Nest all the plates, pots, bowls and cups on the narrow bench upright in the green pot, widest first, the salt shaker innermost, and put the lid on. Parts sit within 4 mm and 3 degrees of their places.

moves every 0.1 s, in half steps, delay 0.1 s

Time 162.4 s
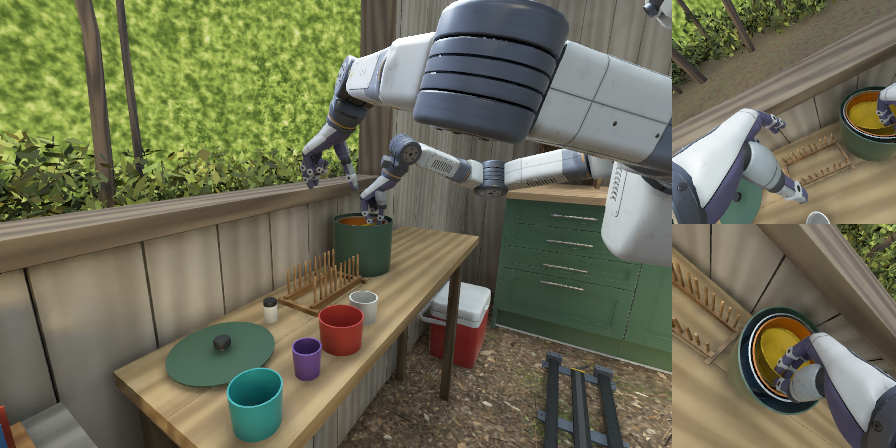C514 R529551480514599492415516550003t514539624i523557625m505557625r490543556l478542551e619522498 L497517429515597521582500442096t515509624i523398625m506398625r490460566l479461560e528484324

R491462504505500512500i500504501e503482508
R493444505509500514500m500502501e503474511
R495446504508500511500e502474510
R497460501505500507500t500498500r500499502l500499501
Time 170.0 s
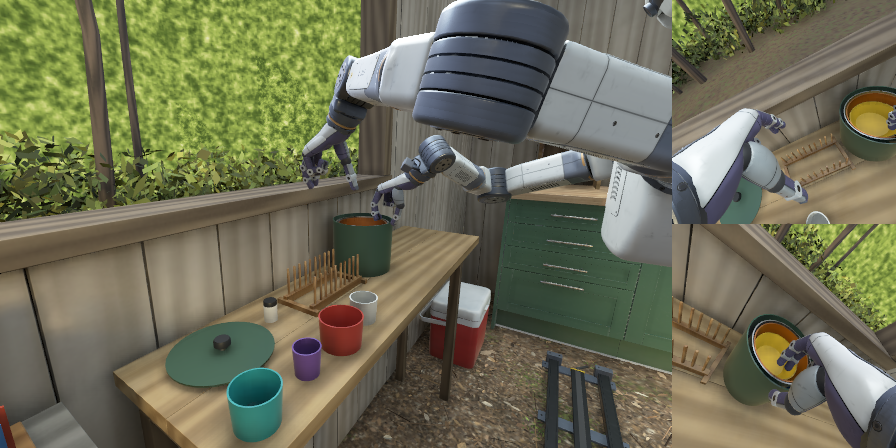C514 R534549471490599510428486568037t515521625i524573626m506573625r490541566l479539560e622528498 L497517429515597521582500442096t515509624i523398625m506398625r490460566l479461560e528484324

R502534496e508510502
R505520494
R508508493
R505496496
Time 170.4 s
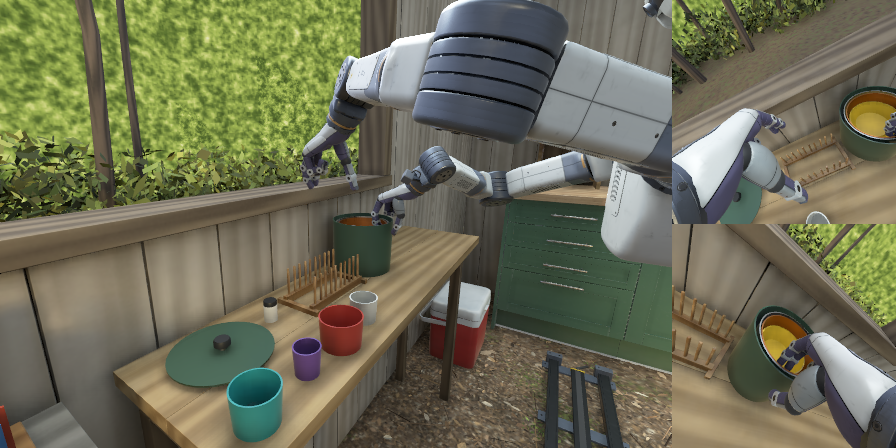C514 R536553470489599510428486568037t515521625i524574626m506573625r490541566l479539560e623530498 L497517429515597521582500442096t515509624i523398625m506398625r490460566l479461560e528484324

R500486500
R497468505500496500500
R496456512500492500500
R492452523500480500500
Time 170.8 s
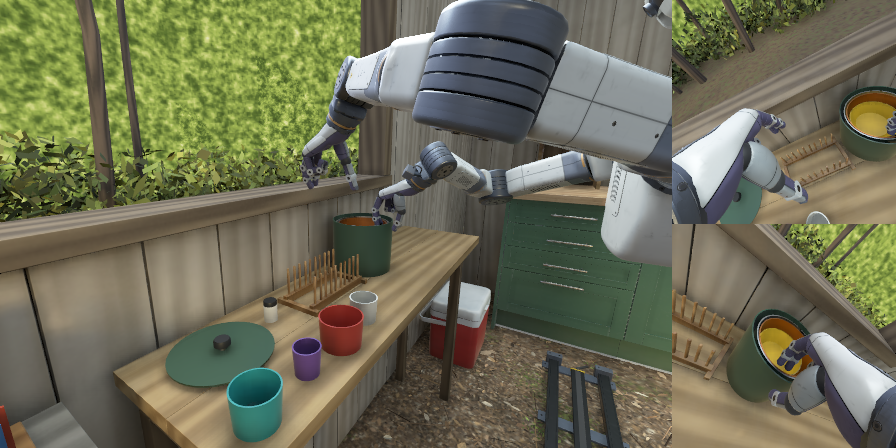C514 R535547471489599509425486565037t515521625i524573626m506573625r490541566l479539560e623527499 L497517429515597521582500442096t515509624i523398625m506398625r490460566l479461560e528484324

R489458533500470500500
R491470534500470500500
R492482528500478500500
R495492513500488500500
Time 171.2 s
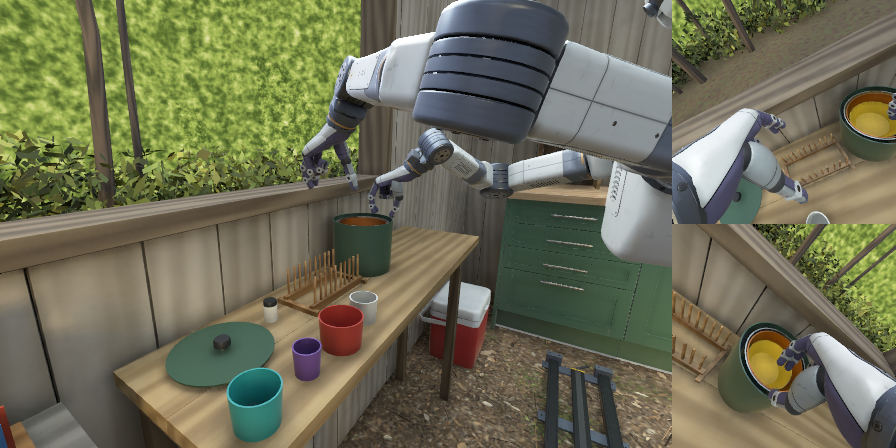C514 R533542477488599507415486551037t515521625i524573626m506573625r490541566l479539560e627524504 L497517429515597521582500442096t515509624i523398625m506398625r490460566l479461560e528484324

hold
hold
hold
hold
R500504496500506500500
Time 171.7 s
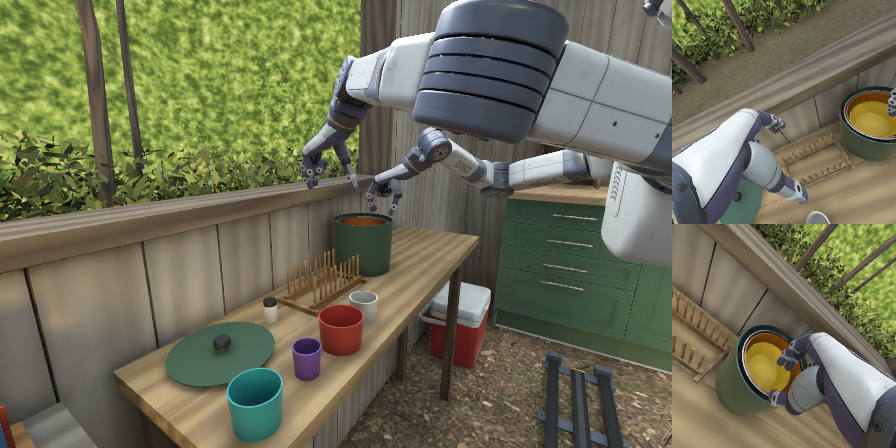C514 R533541477488599507414486549037t515521625i524573626m506573625r490541566l479539560e627524504 L497517429515597521582500442096t515509624i523398625m506398625r490460566l479461560e528484324

R500508487500514500500
R502514474500528500500
R502518467500536500500
R501526469500536500500e465510468
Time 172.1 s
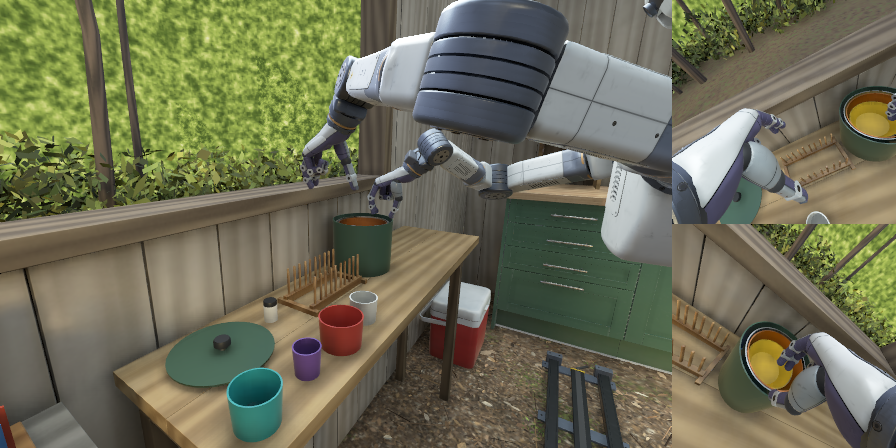C514 R533544472489599509426486565037t515521625i524573626m506573625r490541566l479539560e622525500 L497517429515597521582500442096t515509624i523398625m506398625r490460566l479461560e528484324

R501534476500528500500e476512474
R502540488e491516484
R502542496500506500500
R504532497
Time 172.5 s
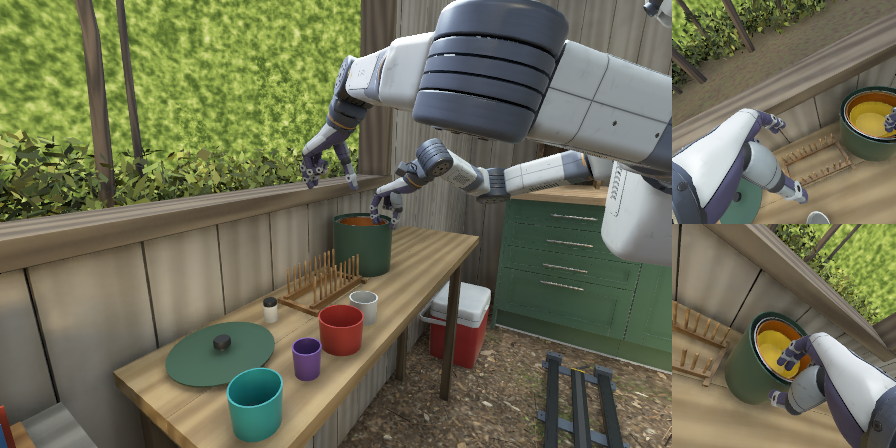C514 R534551470490599510433486572037t515521625i524573626m506573625r490541566l479539560e620529496 L497517429515597521582500442096t515509624i523398625m506398625r490460566l479461560e528484324

R505518494
R506506492
R505498494
R501486498
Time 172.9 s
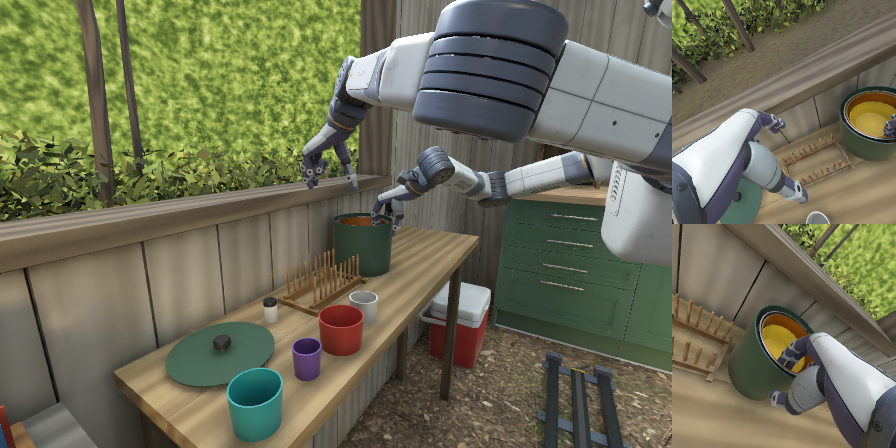C514 R535553469490599510433486573038t515521625i524574626m506574626r490541566l479539560e620530496 L497517429515597521582500442096t515509624i523398625m506398625r490460566l479461560e528484324

R496472503500498500500
R496460512500490500500
R497454519500482500500
R495458531500470500500
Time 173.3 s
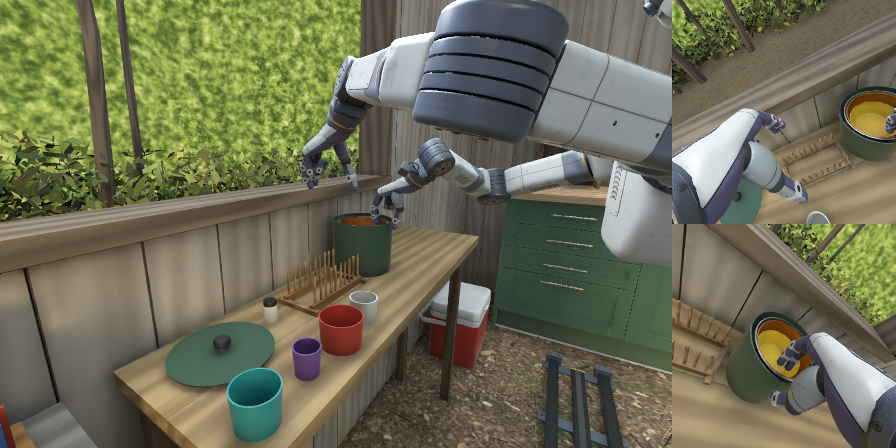C514 R534546471489599510428486568037t515521625i524573626m506573625r490541566l479539560e621527498 L497517429515597521582500442096t515509624i523398625m506398625r490460566l479461560e528484324

R496468538500462500500
R496478534500466500500e536482535
R497488523502476501500
R498494512
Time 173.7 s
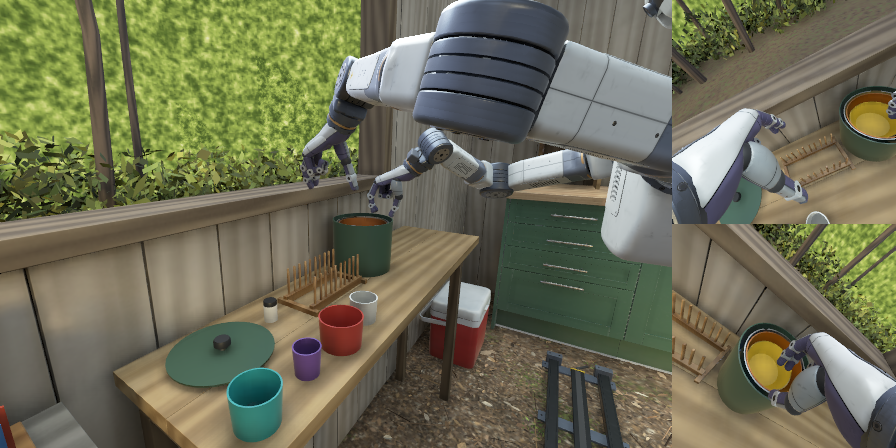C514 R533541477488599508415486551037t515521625i524573626m506573625r490541566l479539560e627523504 L497517429515597521582500442096t515509624i523398625m506398625r490460566l479461560e528484324

hold
hold
hold
R505496507497500501500 L501504498
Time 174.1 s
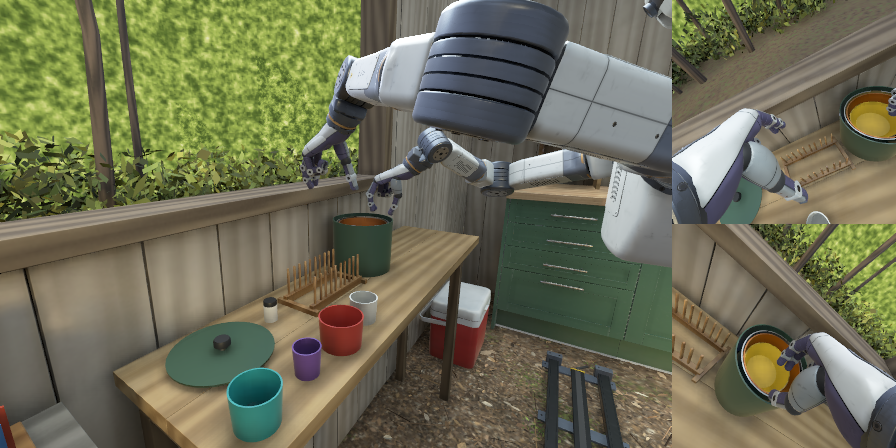C514 R533541478487599508414485549037t515521625i524573626m506573625r490541566l479539560e627523504 L497517429515597521582500442096t515509624i523398625m506398625r490460566l479461560e528484324

R513490518496500500500 L501512489
R528476542491502500500 L503540465496500503500
R543462564488502501500 L506566442492500507500
R554454578486504501500 L507584427489498508500
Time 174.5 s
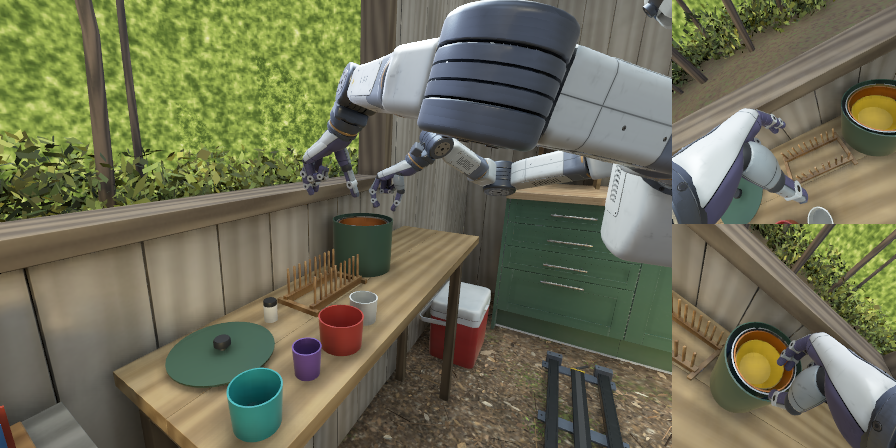C514 R538536485487599502415488551037t515521625i524573626m506573625r490541566l479539560e634522509 L497524423513598518582500442096t515509624i523398625m506398625r490460566l479461560e530487318

R555454581486504501500 L508584425489500508500
R555454583486504501500e566478533 L507586427489500508500
R555454583486504501500e566476530 L507586427489500508500
R555454583486504501500 L507586427487500507500
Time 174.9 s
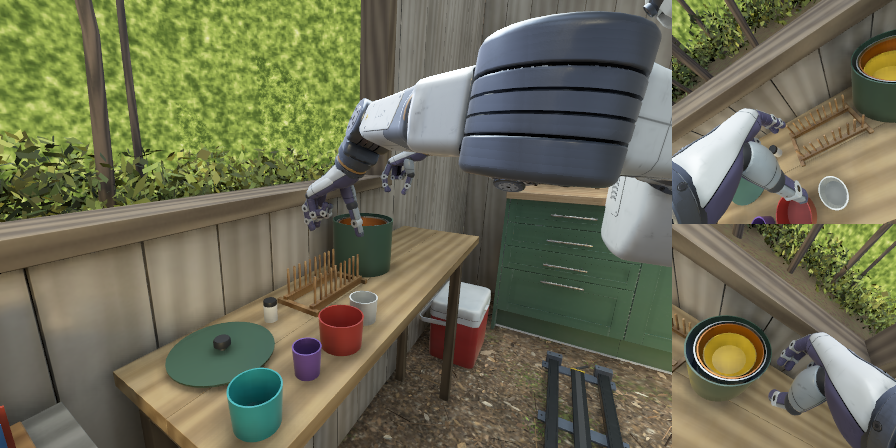C514 R549527502486599493416492554037t515521625i524573626m506573625r490541566l479539560e647518516 L499542407507599511582500443096t515509624i523398625m506398625r490460566l479461560e534493306

R557454584487504500500 L507586427487500507500e526518450
R557456584487504500500 L505584426489500508500
R556464582486502501500 L507580427490500506500
R548478568487502502500 L506566437493500505500
